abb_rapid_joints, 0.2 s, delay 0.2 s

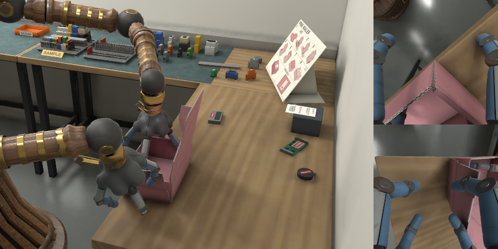R joints 50 77 -83 81 100 -80 -18, 776 -244 961, 0 46 -89, 68 65 34, 90, tips 0 -55 179, 55 0 179, 0 54 179, -55 0 179. L joints 29 82 -99 90 82 -82 -25, 714 75 868, -1 1 -100, -5 100 1, 195, tips 0 110 179, 110 0 179, 1 -111 178, -110 0 179. Torso joints 314. Base. Camera 1182 -1115 1707, -25 84 -49, 96 29 2
T_ROB_R: MoveAbsJ [49.6,76.8,-83.4,81.2,99.6,-80.2,-17.9], vmax, fine, tool0;
T_ROB_R: g_MoveTo 89.6;
T_ROB_R: Set_thumb [0.0,-54.8,179.2];
T_ROB_R: Set_index [54.7,-0.1,178.8];
T_ROB_R: Set_middle [0.1,54.4,178.5];
T_ROB_R: Set_ring [-55.0,0.2,178.8];
T_ROB_L: MoveAbsJ [28.5,81.9,-98.9,89.8,81.8,-81.7,-24.8], vmax, fine, tool0;
T_ROB_L: g_MoveTo 195.4;
T_ROB_L: Set_thumb [0.0,109.9,179.0];
T_ROB_L: Set_index [109.9,0.0,178.5];
T_ROB_L: Set_middle [0.5,-111.4,178.4];
T_ROB_L: Set_ring [-110.4,0.2,178.7];
Set_torso [314.2];
Set_base [0.0,0.0,0.0];

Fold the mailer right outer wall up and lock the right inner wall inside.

T_ROB_R: MoveAbsJ [43.9,80.8,-86.2,84.7,94.1,-80.9,-7.7], vmax, fine, tool0;
T_ROB_R: g_MoveTo 89.8;
T_ROB_R: Set_index [54.6,0.3,178.8];
T_ROB_R: Set_middle [-0.1,54.0,178.7];
T_ROB_R: Set_ring [-54.9,0.3,178.8];
T_ROB_L: MoveAbsJ [27.2,81.8,-99.4,87.7,82.7,-82.9,-25.7], vmax, fine, tool0;
T_ROB_L: Set_thumb [0.0,109.8,179.1];
T_ROB_L: Set_index [109.8,0.0,178.6];
T_ROB_L: Set_middle [-0.2,-107.9,179.8];
T_ROB_L: Set_ring [-108.4,-1.9,179.7];
Set_base [-0.1,-0.2,0.0];
